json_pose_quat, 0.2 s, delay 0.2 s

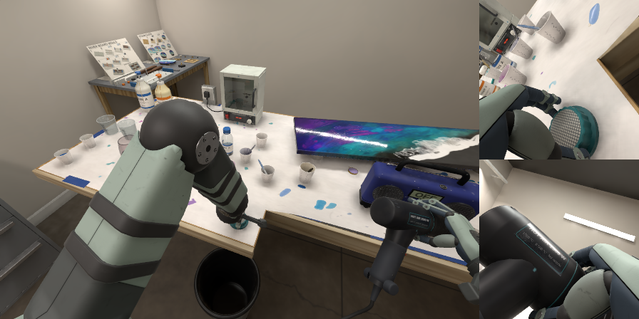R 513 -279 1059, 55 59 -60, 74 0 68, 59, tips 12 5 104, 20 82 106, 3 72 105, -12 68 104. L 506 146 881, -1 0 -100, -98 -21 1, 60, tips 13 -7 105, 20 -87 105, 5 -71 106, -9 -34 56. Base. Head 18 40. Camera 136 23 1467, 73 24 -65, 31 -95 0
{"right": {"position": [0.513, -0.279, 1.059], "rotation": [0.042, 0.547, 0.706, 0.448], "gripper": 0.059, "thumb": [0.012, 0.005, 0.104], "index": [0.020, 0.082, 0.106], "middle": [0.003, 0.072, 0.105], "ring": [-0.012, 0.068, 0.104]}, "left": {"position": [0.506, 0.146, 0.881], "rotation": [0.002, 0.778, -0.628, -0.005], "gripper": 0.060, "thumb": [0.013, -0.007, 0.105], "index": [0.020, -0.087, 0.105], "middle": [0.005, -0.071, 0.106], "ring": [-0.009, -0.034, 0.056]}, "base": [0.000, 0.000, 0.000], "head": [0.312, 0.698]}

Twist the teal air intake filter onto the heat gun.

{"right": {"position": [0.513, -0.279, 1.061], "rotation": [0.038, 0.549, 0.705, 0.446], "gripper": 0.044, "thumb": [0.018, 0.056, 0.086], "index": [0.016, 0.058, 0.108], "middle": [0.004, 0.059, 0.102], "ring": [-0.011, 0.060, 0.103]}, "left": {"position": [0.505, 0.146, 0.881], "rotation": [0.002, 0.778, -0.628, -0.004], "gripper": 0.035, "thumb": [0.014, -0.036, 0.099], "index": [0.019, -0.072, 0.108], "middle": [0.005, -0.057, 0.102], "ring": [-0.009, -0.034, 0.053]}}
